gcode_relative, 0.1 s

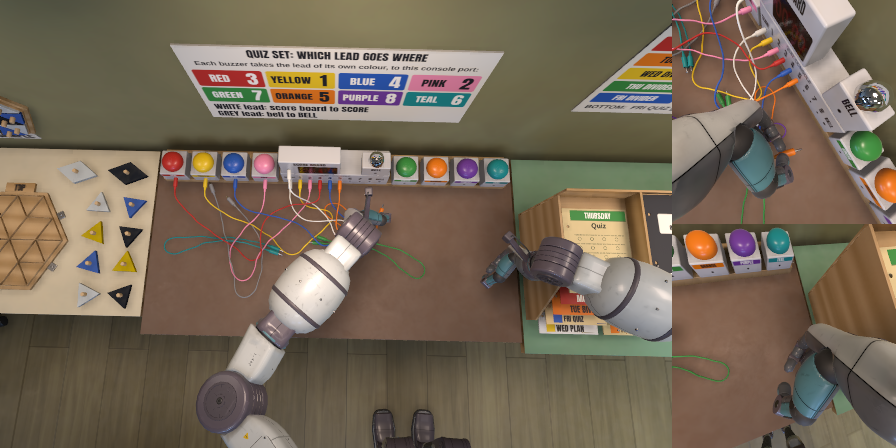R 646 -66 149, -41 47 -78, 56 -54 -63, 10, tips 24 37 133, 26 80 135, 9 54 92. L 819 207 98, 24 -72 -66, -21 -70 68, 0, tips 25 -45 133, 27 -70 135, 9 -56 79. Base. Camera 544 339 1236, 22 0 -98, 2 -100 1

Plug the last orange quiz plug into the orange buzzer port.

T1 G91 G1 X0.0 Y0.0 Z0.0 A0.0 B0.0 C0.0 S9.9
T2 G91 G1 X4.6 Y-0.8 Z-7.4 A-0.4 B0.5 C1.2 S0.0
T2 M100 (thumb) 0.0 -1.0 -0.9
